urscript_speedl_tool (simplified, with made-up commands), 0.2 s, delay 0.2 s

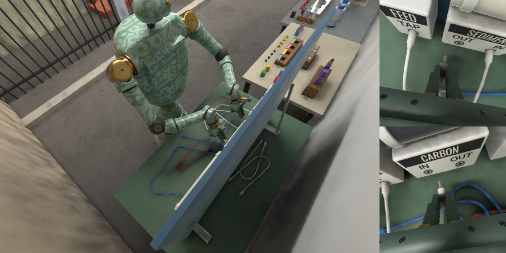R 151 993 493, 45 82 -36, -64 2 -77, 12. L 289 993 662, 39 87 -30, -63 1 -78, 12. Base. Camera 1859, -5 86 51, 100 6 0

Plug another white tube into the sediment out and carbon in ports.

right: speedl(in_tool([0.042, -0.016, 0.038, 0.00, 0.00, 0.00]), a=5)
right: rq_move(255)
left: speedl(in_tool([0.046, 0.016, 0.032, 0.01, -0.04, 0.00]), a=5)
left: rq_move(255)
set_base([0.000, 0.000, 0.00])
